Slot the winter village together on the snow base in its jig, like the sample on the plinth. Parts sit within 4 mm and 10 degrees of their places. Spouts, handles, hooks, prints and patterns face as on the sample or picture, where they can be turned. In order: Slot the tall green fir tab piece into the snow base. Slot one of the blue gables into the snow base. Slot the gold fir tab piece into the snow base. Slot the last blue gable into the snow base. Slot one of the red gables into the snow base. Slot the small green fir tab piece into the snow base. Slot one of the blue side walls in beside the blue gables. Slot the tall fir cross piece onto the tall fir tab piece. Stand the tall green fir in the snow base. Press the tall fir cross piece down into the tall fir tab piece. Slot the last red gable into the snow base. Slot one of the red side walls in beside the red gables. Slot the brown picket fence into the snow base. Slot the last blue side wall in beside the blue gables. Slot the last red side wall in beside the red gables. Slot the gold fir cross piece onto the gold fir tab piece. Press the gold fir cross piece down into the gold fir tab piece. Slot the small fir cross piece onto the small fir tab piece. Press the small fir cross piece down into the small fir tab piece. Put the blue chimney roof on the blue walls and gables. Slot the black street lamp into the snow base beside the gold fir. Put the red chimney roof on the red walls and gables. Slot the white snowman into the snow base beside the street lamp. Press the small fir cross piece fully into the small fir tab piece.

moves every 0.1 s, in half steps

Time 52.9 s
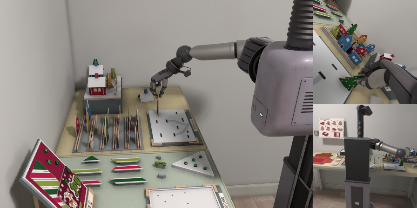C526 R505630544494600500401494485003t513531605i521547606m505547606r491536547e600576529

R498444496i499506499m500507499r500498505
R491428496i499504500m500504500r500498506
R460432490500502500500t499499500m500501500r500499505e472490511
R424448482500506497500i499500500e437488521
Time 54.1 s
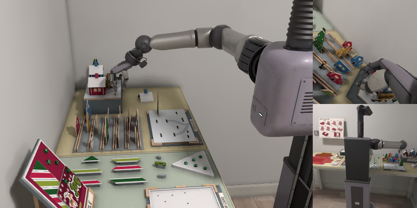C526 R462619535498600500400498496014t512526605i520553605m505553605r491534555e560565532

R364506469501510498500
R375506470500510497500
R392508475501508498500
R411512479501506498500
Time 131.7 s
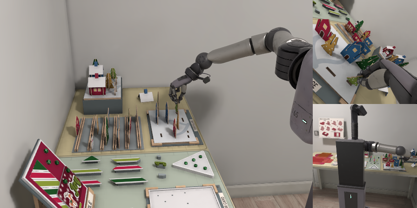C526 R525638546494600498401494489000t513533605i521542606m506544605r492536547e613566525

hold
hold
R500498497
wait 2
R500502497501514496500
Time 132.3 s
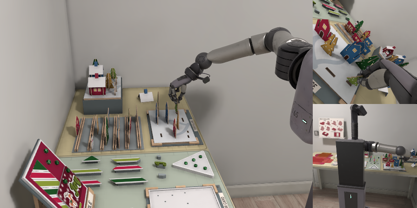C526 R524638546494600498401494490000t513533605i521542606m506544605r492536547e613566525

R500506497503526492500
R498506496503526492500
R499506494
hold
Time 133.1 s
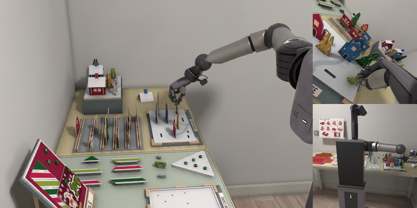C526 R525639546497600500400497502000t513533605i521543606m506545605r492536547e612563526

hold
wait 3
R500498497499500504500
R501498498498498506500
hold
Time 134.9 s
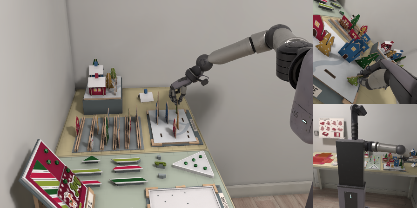C526 R525639546495600499400495501000t513533605i521543606m506545605r492536547e613564525

R498504499
R497506498
R497506498
hold
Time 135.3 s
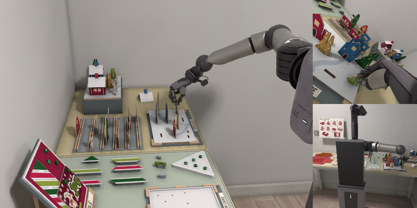C526 R525640546495600499400495501000t513533604i521543606m506545605r492536547e612564525

hold
hold
hold
hold
R501498498
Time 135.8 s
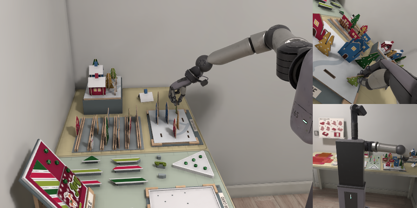C526 R524640546495600499400495501000t513534604i521543606m506545605r492536547e612564526

R501494498
hold
R500494497
hold
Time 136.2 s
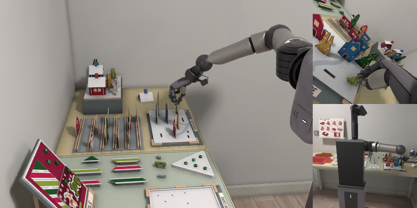C526 R525639546495600499400495501000t513533604i521543606m506545605r492536547e612564525

hold
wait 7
R500502497500498500500
R498506496
R498506496
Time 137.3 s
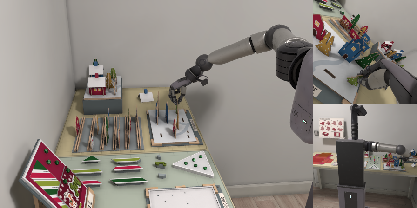C526 R525639546495600499400495501000t513533604i521543606m506545605r492536547e612564525

R497506498
hold
hold
R501504498
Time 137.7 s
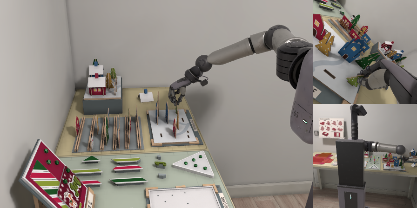C526 R524640546495600499400495500000t513533604i521543606m506545605r492536547e612564526

Ri497492497
hold
hold
R501498498
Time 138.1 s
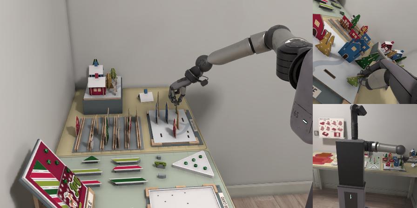C526 R524640546495600499400495500000t513533604i522543606m506545605r492536547e612564526

R501494498
R501492498
hold
hold
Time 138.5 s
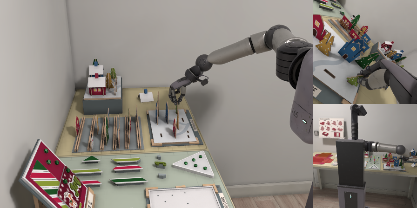C526 R525639546495600499400495500000t513533604i522543606m506545605r492536547e612564525

hold
hold
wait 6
R497502498
R497506498
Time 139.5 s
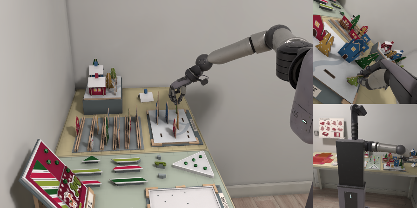C526 R524639546495600499400495500000t513533604i522543606m506545605r492536547e612564525

R497508498
R497508498
hold
R500502497
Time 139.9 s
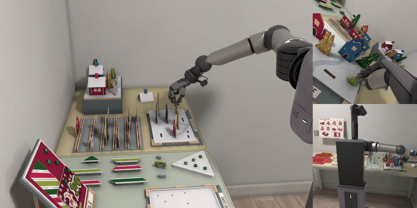C526 R524640546495600499400495500000t513533604i522543606m506545605r492536547e612564526

hold
hold
hold
R501502498t503519492i495489496m498491496
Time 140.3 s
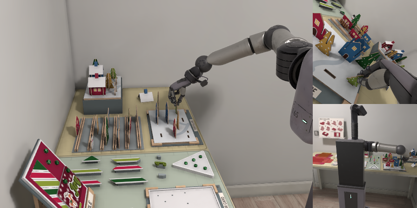C526 R524640546495600499400495500000t513533604i521543606m506545605r492536547e612564526

R501506498t504522490i495488495m498489495
R504508498
R502510497i498489496m500489494
R501510498
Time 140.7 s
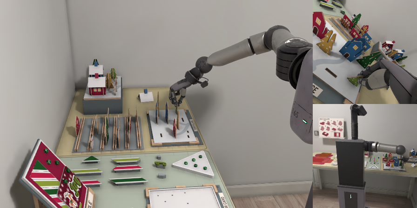C526 R525641546495600499400495500000t513533605i521542605m507543605r492536547e612565526

R501510498
Ri495489495m497492495
hold
hold
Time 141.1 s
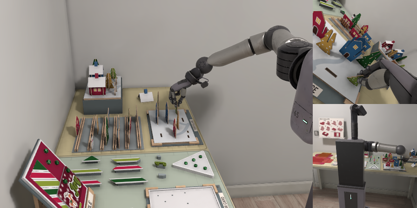C526 R525642546494600499400494501000t514533604i522542606m506544605r492536547e612565526

Rm498490495
hold
hold
Rm500489494
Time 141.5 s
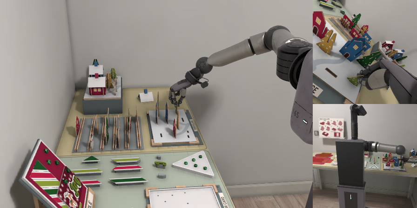C526 R525642546494600499400494500000t513533604i522542605m503544605r492536547e611565526

hold
Ri494488495m501488493
Rt504523490m503487493
hold
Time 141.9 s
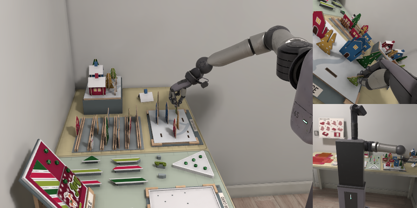C526 R525642546494600499400494500000t513533605i522541605m505544605r492536547e611565526

Rm499490495
Rt503518492i496492496m501493496
R501504498t501506498i499497499m501497499
R501500498t500499500i500501500m500501500
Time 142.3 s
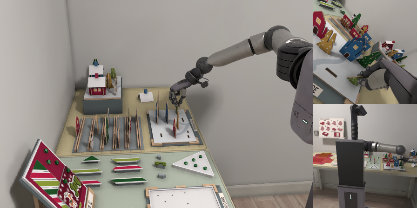C526 R525642546494600499400494500000t513531605i521541605m505544605r492536547e612565526

Rt500499500i501503501m499502500
R500498497t500498500i501504501m500504500
R500490497t500497500i501506501m499505500
R500476497t500493499i500512499m500508500r500499504
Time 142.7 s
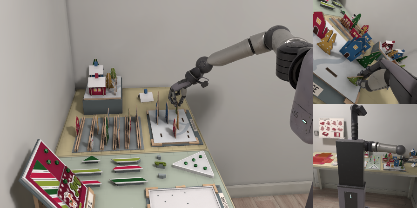C526 R525641546495600499400495500005t513528605i521544606m504548605r492536547e612565526

R500460497t500495499i500513500m500505500r500498505
R500444497t500498500i499510500m501503500r500498506
R500430497t500501500i499502499r500499505
R498418499i499498499
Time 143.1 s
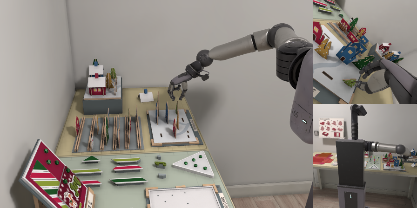C526 R525633546495600499400495500015t513525604i520554606m505553605r492534554e614563525

R500412497
R500414497r500500501
R500436497
hold
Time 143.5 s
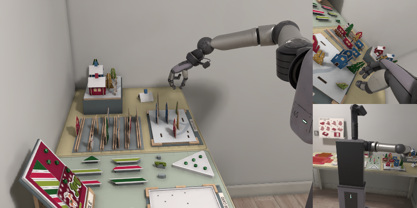C526 R525621546495600499400495500014t513526604i520553605m505553605r492534555e618560524

hold
R498494499
hold
hold
B501500500
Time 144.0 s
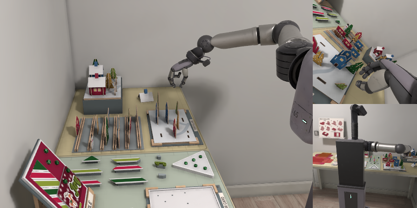C526 R525620546495600499400495500014t513526604i520553605m505553605r492534555e618560524

B510500500
B525500500
B540500500
R488504496501500498500 B548500500
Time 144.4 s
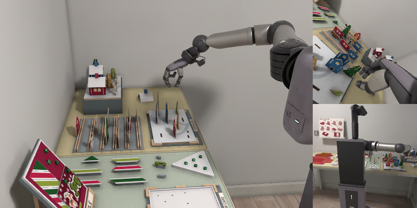C526 R517619545494600499400494500014t513526604i520553605m505553605r492534555e609560523

R492502497 B547500500
B537500500
B521500500
hold
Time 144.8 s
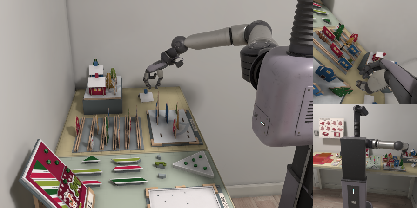C526 R499620543495600499400495500014t513526604i520553605m505553605r492534555e593560521

hold
hold
hold
hold
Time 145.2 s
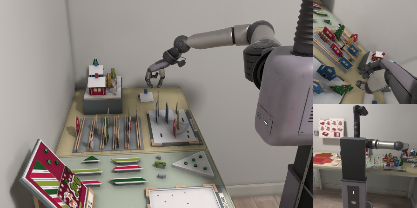C526 R501620544495600499400495500014t513526604i520553605m505553605r492534555e594560521

hold
hold
R498498496
R483500490
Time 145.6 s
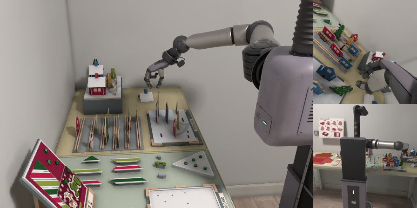C526 R500620543495600499400495500014t513526604i520553605m505553605r492534555e594560521

R463504480501498498500
R438510470501496498500
R418516463500494497500
R398520453500492497500
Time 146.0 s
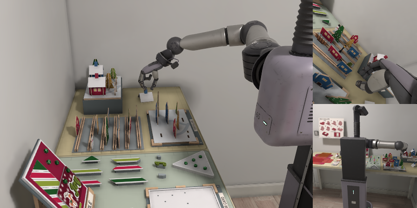C526 R493621540496600499400496499014t513526604i520553605m505553605r492534555e587561523

R386526446501490496500
R378528440502490497500
R376528439502492497500
R381526443502492497500
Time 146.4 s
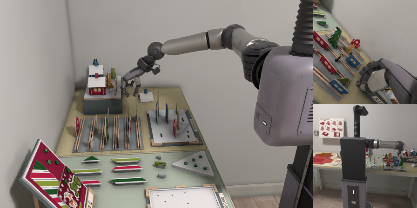C526 R475626532498600499400498494014t513526604i520553605m505553605r492534555e570565524

R390524447502492497500
R407524454
R422524461501494498500
R447528471
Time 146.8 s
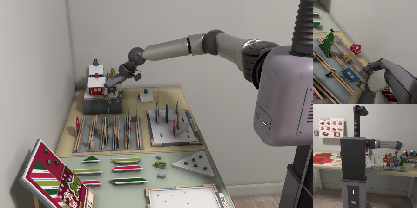C526 R459630525500600500401500490014t513526604i520553605m505553605r492534555e554569520

R467528481
R484522491
hold
hold
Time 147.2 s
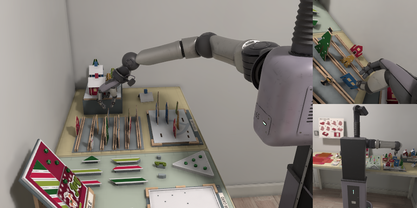C526 R455633523500600500401500489014t513526604i520553605m505553605r492534555e549570518

hold
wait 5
R504498498
hold
hold
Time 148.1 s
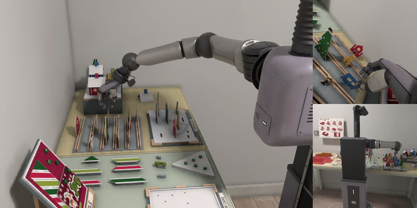C526 R455634523500600500401500489014t513526604i520553605m505553605r492534555e549570518

hold
hold
R500504497
R501512496
R502524497
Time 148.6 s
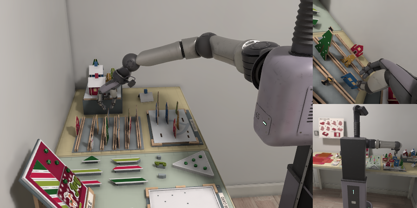C526 R455635523500600500401500489014t513526604i520553605m505553605r492534555e549570518

R502530497
R501528498
R501520498
R501512498
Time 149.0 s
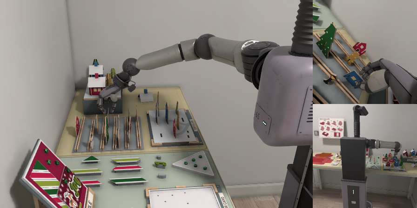C526 R455639523500600500401500489014t513526604i520553605m505553605r492534555e548571518

hold
hold
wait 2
Rt500504500i500496500m500496500
hold
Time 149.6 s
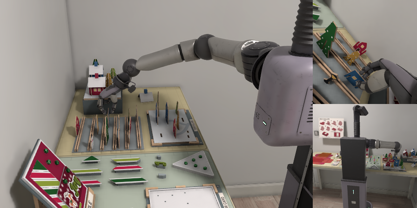C526 R455640523500600500401500489012t513527604i520552605m505552605r492534555e548572518

Rt500504500i500495500m500495500
Rt500504500i500495500m500495500
Rt500504500i500495500m500495500
Rt500504500i500495500m500495500
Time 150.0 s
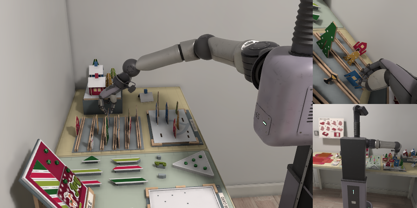C526 R455640523500600500401500489002t513532604i520546605m505546605r492534555e548572518

Rt500501500m500499500
Rt500505498i499498499m500499499r500500499
Rt500506498r500500497
Rt501508498i499498499m500496498
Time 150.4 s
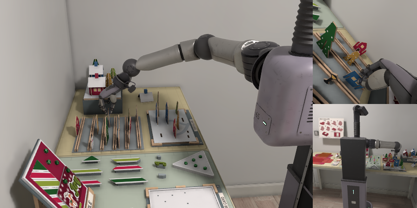C526 R455640523500600500401500489000t513532604i520545605m505545605r492534554e548572518

Rt501506498i499497499
Ri499496499r500500498
hold
hold
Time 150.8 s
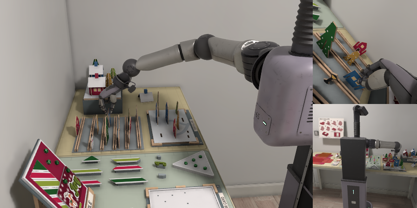C526 R455640523500600500401500489000t513532604i520545606m506544605r492534551e548572518

R501484498500498500500t501514495i498493497m499493497r500501499
R504468498t503525488i497488494m499488493r500501499
R510446497500492500500t505533481i496484491m498484490r500501498
R520430497500486500500i496484492
